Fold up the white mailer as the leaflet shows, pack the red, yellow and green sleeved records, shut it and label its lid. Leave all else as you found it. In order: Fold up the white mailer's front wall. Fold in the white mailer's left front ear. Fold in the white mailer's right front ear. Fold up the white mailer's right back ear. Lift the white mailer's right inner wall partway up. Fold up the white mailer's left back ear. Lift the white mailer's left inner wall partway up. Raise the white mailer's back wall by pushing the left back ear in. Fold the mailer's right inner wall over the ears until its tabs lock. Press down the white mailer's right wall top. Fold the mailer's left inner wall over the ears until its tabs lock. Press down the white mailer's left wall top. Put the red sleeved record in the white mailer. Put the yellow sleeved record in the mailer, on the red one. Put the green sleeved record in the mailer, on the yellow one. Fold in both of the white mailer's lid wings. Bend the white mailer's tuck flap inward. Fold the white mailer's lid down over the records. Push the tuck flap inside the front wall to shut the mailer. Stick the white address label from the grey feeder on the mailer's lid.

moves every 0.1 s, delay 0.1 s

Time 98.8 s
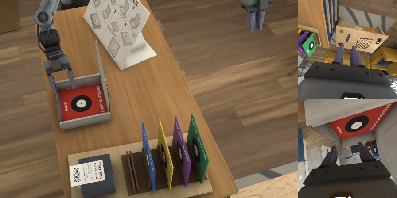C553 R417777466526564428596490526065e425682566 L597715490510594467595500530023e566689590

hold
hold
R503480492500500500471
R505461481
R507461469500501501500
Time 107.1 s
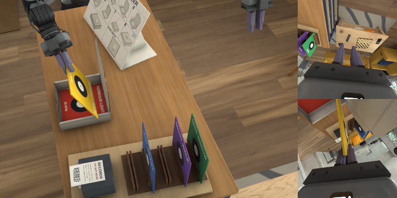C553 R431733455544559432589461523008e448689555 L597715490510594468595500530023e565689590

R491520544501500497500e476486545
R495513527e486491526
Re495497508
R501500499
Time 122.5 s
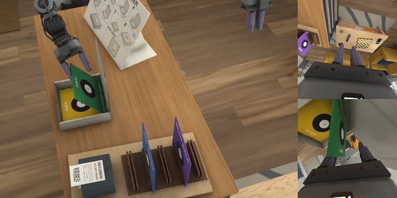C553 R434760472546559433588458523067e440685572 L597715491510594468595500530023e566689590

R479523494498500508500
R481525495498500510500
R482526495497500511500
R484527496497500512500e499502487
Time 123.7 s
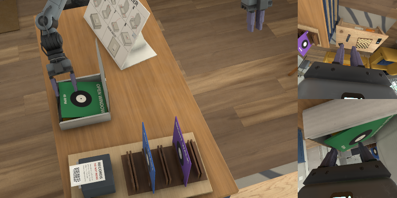C553 R418780467526564428596489525067e434686562 L597715490510594467595500530023e566689590

hold
R500499500
hold
R500497500500499501474 L497500501500501500517
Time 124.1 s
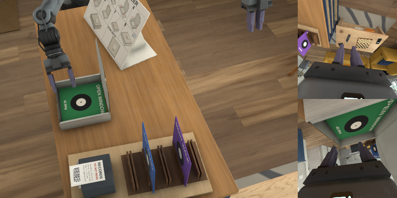C553 R417775467526564428596489525067e434685565 L597715490510594467595500530023e566689590

R501481500499493504500 L480503503500508500500
R501463501498487507500 L462506506501515500500
R499455501498484508500e488492517 L452507509501517500500
R502454501498484508500 L452506509501518500500
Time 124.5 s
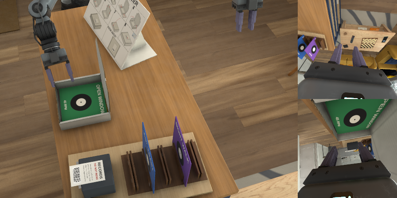C553 R417764467530565430593497538057e432684569 L585717492506594467599500516040e563689593

R502454500497484508500 L454506509501518500500
R500455501497484508500 L453507509501518500500
R501455501498484508500 L453507508501518500500
R502455501498483508500 L454507508501518501500
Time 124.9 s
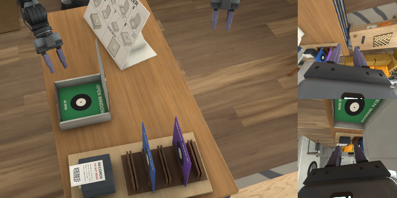C553 R418744468538567437580510559041e425679575 L565719496497595468599499489040e563688600

R503458500497483508500e476489499 L453506509501518501500
R505462499497484508500e477489497 L452506509501518501500
R511468498498484508500e470483497 L455506509500518500500
R514472496498484509500e469482494 L457506508500516500500
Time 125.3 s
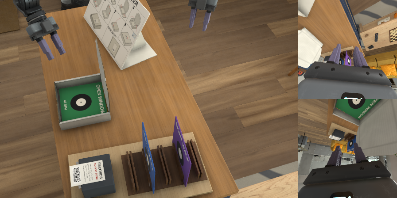C553 R420726468544571444561522576041e414674576 L544722500488595471592500462040e563688601

R518478495498484508500e473484490 L473504505501510500500
R523484494498484508500e472483487
R526489493498484508500e476487483 L499500500
R529492493497483508500
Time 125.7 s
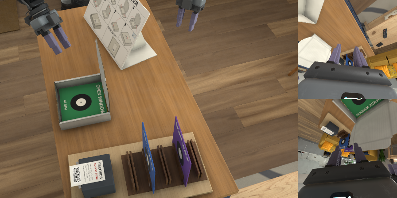C553 R429717465547575454538531587041e401666572 L535724502485595473587500451040e565688600

R532495491497483508500
R533498490498484509500
R534500490498484509500
R534501490498484508500
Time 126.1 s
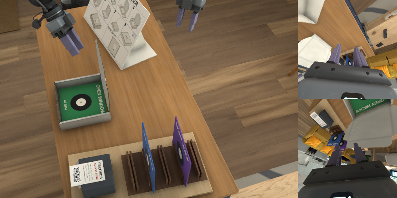C553 R443715461547580463510537592041e395665561 L535724502485595473587500451040e565688600

R535500490498484508500e490493461
R535500490498484508500e490490458
R534501490498484508500e498495457
R534501490498484508500e502495455
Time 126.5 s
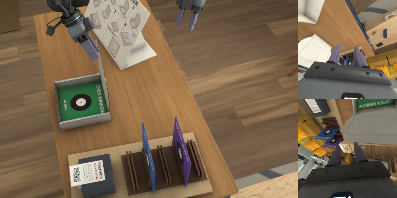C553 R458716457545585471483540590041e392662544 L535724502485595473587500451040e565688600

R534500490497484509500e504493453
R533499490497484509500e508493452
R534500490498484508500e514493451
R534501490498484508500e519493452
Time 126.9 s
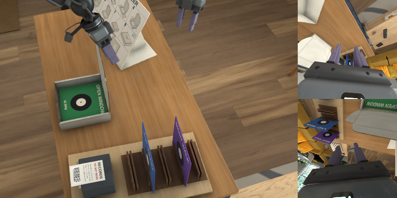C553 R473716453539589478456539581041e394660523 L535724502485595473587500451040e565688600

R534501490498484508500e523493454
R534500491498484508500e528493456
R534499490498484509500e531492457
R534500489498484509500e534490459
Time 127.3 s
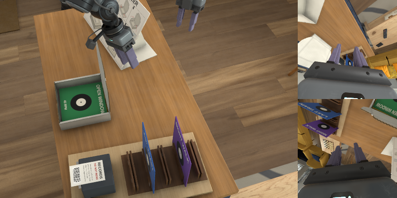C553 R488717448532593484433534566041e404657503 L535724502485595473587500451040e565688600

R534500489498484509500e536488461
R531500490498485508500e534487466
R519500494499491505500e521491480
hold
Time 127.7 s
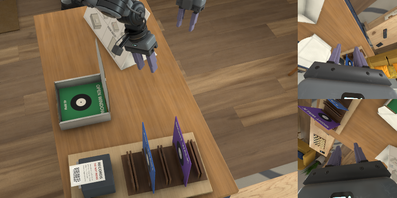C553 R501717444523596487416526548041e419652486 L535724502485595473587500451040e565688600

R500500501
hold
B500499501
B498496503
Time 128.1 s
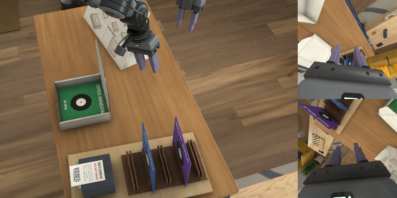C553 R502717444523597488416526548041e421651484 L535724502485595473587500451040e565688600

B496490507
B493483513
B490477519
B487470524
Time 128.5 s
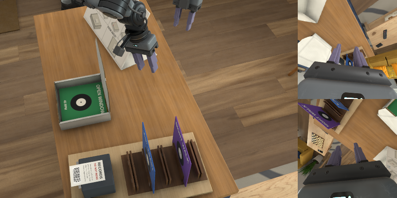C553 R500717444523597488415526545041e419651483 L531724503486595473589500454040e560688602

B484464529
B482458534
B480453538
B479448541
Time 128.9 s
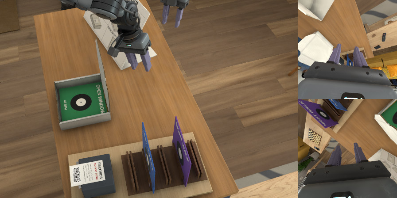C553 R494717445524597491411526537041e411651477 L520724507488595472593500462040e540688607

B478444544
B476441547
B475438550
B474436552
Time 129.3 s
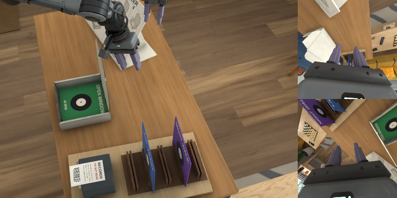C553 R486717445525597494407526524041e399651465 L502724510492595470597500475040e510688612

B474435552
B474435552
B474435552
B475435551
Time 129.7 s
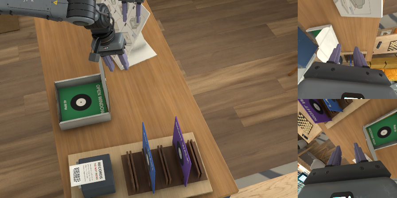C553 R476717444526597498404526509041e387651450 L482724511497595470600500491040e473688613

B475437550
B476440548
B477444546
B479448542
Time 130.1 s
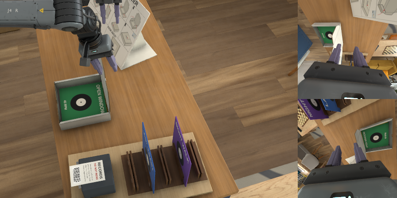C553 R466717442526597502404526494041e378651434 L462724509502595469600500506040e438688608

B480452538
B482457534
B484463530
B487469526
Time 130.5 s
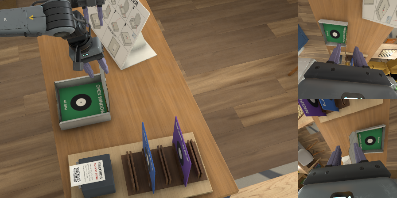C553 R460717439525597505405526483041e372651420 L448724505505595470598500518040e411688601

B489475521
B496486515
B502495509
hold
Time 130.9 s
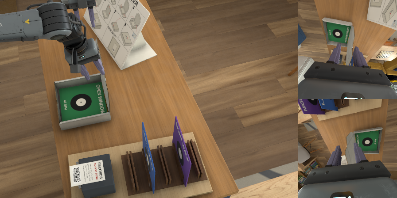C553 R458717438525597506406526478041e371651413 L442724503507595470597500523040e398688595

hold
hold
hold
hold
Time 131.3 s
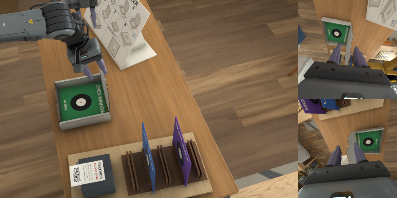C553 R459717438525597506406526478041e373651413 L444724503507595470597500524040e399688595

hold
R503516503499500505500e515497503 L503511499506500502500
R505532505498499510500e530494506 L506523498511500503500
R507537506497499511500e537493509 L508526497513499503500
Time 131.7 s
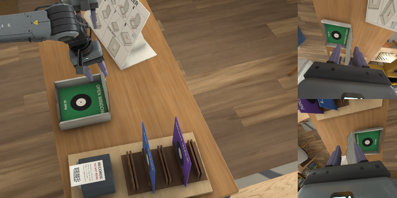C553 R460722439520598506405521477041e375651413 L444727503505597476597500524040e399688593

R506537506496499511500e539493513 L507526498513499504500
R506536506496499511500e540494518 L506526498513500504500
R506534505497500511500e537498522 L507525498512500503500
R503529503e523503518 L504523499507499502500
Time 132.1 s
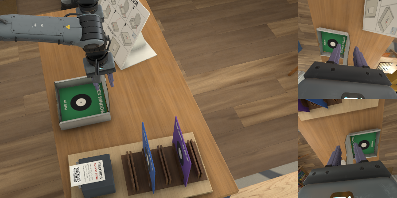C553 R463738441503600501403503475041e392648419 L447739502500600496597501524040e407689584

R500521501499500502500 L501519500
R498512500 L499511501500500500500
hold
L500500499
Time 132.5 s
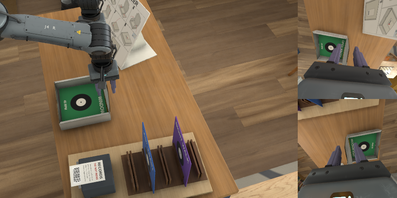C553 R463746442499600500403499475041e398649424 L448745502499600500597501525040e412689582

R500499499500500500460 L499500500500500500460
R500500500
L500500500
hold
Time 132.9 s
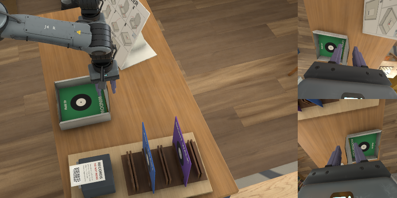C553 R463745441499600500403499475036e398649424 L448745502499600500597501525028e412689582

hold
hold
hold
hold
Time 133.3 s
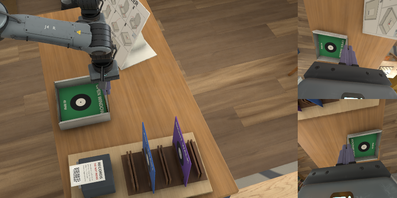C553 R463745442499600500403499475002e398649424 L448746502499600500597501525002e412689582

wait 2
R496500499501508498500 L496500499500492498500
R491500498501516497500 L491500497501484497500
R489500498502518496500 L489500496501482496500
R490500498502518496500 L490500496500482496500
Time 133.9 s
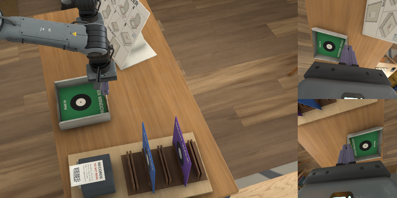C553 R461745441502600500401502487002e394651422 L446746501502600501593498536002e414689584

R490501499502519496500 L491501496500481496500
R490501499503519496500 L491501496499480496500
R490501500503519496500 L491501496499481495500
R490502500504519496500 L491501496499481495500
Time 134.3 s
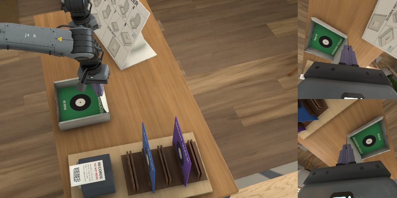C553 R457746440508600502401508515002e384653419 L442746499508600502579492561002e420689586

R490502500504519497500 L492502495498481495500
R490502500504519497500 L492502494498481495500
R491502501504519497500 L493501495498481496500
R492502502504519498500 L494501495497482496500
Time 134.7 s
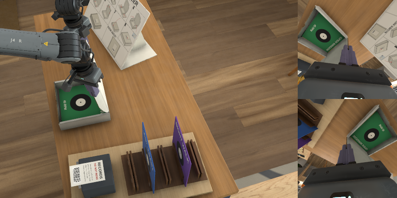C553 R453747440515599504410512543002e375655417 L438747498515599504558488581002e426688585

R493502502504518498500 L495502495497482497500
R493502502504519499500 L495501494497481497500
R494502503505519499500 L495501495496481497500
R494501503505519499500 L497501495496481497500
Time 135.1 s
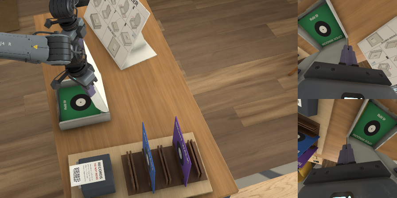C553 R449747441519598504427511567002e368658416 L435747495519598505533489594002e429687583

R495501503505518499500 L497501495496481497500
R495502503505518498500 L497501494496481497500
R495502503505519498500 L497501494496482497500
R496502504505519499500 L497501495496482497500
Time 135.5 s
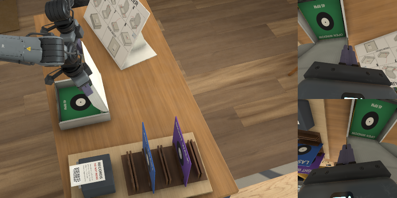C553 R447748442522597505448507585002e363660417 L434748493522597506504493600002e431687580

R496501504505518499500 L498501494496482497500
R496501504505518499500 L498501495496481496500
R496501504506519499500 L498501494495481496500
R497502504506519499500 L499501494495482496500
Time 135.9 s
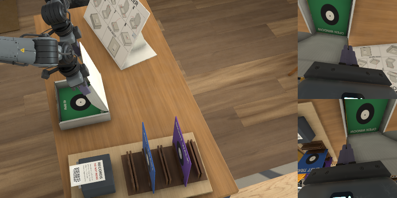C553 R445748444525597506474500597002e358662419 L433749491525597507476499597002e432686576

R497501504506518499500e492503502 L499501495495482496500
R498501504506518499500e492502501 L500501495495482496500
R498501503506518499500 L500501495495482496500
R498501503505516499524 L500500496496484497524
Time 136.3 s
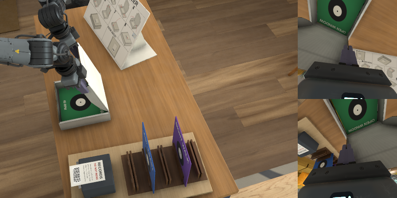C553 R444749445528596507502492600002e354663420 L433749489528596507450508586002e433685572

R500500501501504500500 L500500499499496499500
R502499499497491501500 L501499502502509502500
R504499498495485502500 L503498504503516504500
R505497497494483502500 L503497505504517505500
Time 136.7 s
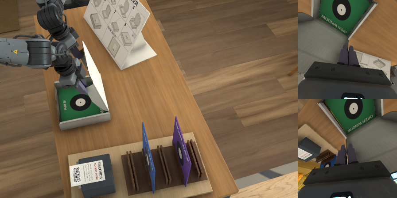C553 R443749446528596507509490599017e353664420 L433749488528596508444510583015e433685571

R504490497494483503500 L502491506504517505500
R502482496495485504500 L501482504502515505500
R502476497497490504500 L501476503501510505500
R501471499498494504500 L497474501500505505500
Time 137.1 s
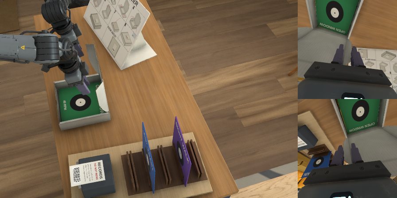C553 R445745445523597506484498599026e360662418 L434745490523597505466503594026e432686576

R500460498497491503500e516482487 L480484499
R499454499496486502518e518469479 L464499498500500501500
R499468511497484502500e521472484 L464517495497501501500
R503486528497483501500e524483494 L476532494493501503500
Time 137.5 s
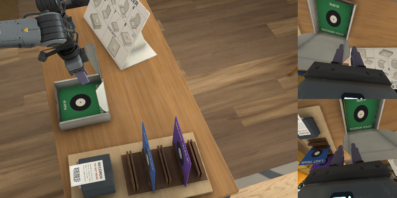C553 R445728444518598504470502595026e366653413 L425738490518598504471501596026e431687576

R506495538497483500500e528488499 L489543497491502504500
R506495535497481499500e529486500 L497547495490502504500
R503497520496474499500e522481496 L502548494490503504500e477504514
R500499506494465499500e512483494 L502548495489503504500
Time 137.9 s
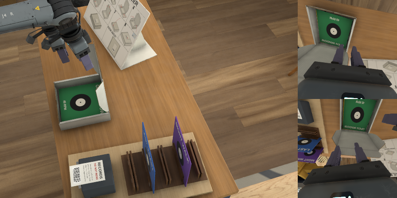C553 R447724458517598504445506583044e378647411 L419755488514599492473511596026e421688580

R500500499494461499500e504489495 L502548495489502504500
R500500500494461499500 L501546495490502504500
R500500500493461498500 L502537497
R501500500493460498500 L502528500
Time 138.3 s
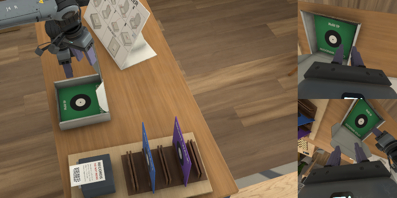C553 R447724459516599504410513541044e381641409 L419775485507597477476524594026e413689582

R500500500494460498500 L501521499499500500500
R500499500494463498500 L501517500
R500500500496478499500 L500511501
R500500499499493500500
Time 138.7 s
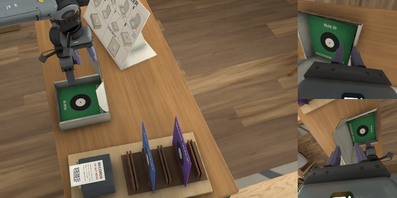C553 R447723459517598504403518482044e382639408 L420784485506597475476525594026e412689578

R499500499500499500500
hold
R502502501499500501500
R515511504498500508500e534500516
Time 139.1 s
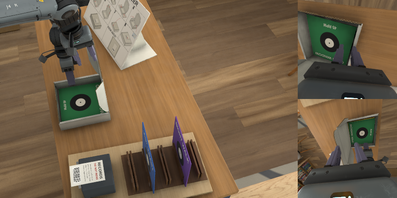C553 R447724459517598504405518476044e382638408 L420784485506597476476525594026e412689578

R527519507497500513500e558496529
R522518506497500510500e544497525
R502522500498500505460e516504513
R490522497499500503460
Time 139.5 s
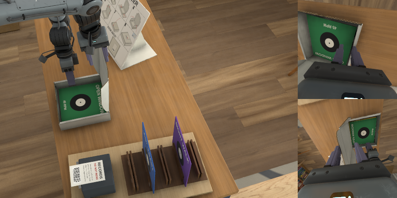C553 R458727462506600502403507475045e399637417 L420784485506597476476524594027e412688578

R488521496499500504460
R497508499499500502460 L500510502
R500498500499500501468
hold
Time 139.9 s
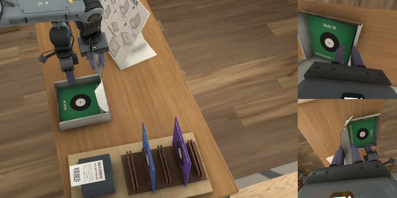C553 R456733461504600501403504475018e399639418 L420784485506597476476524594026e412689578

hold
hold
hold
hold
R501501500503500492500
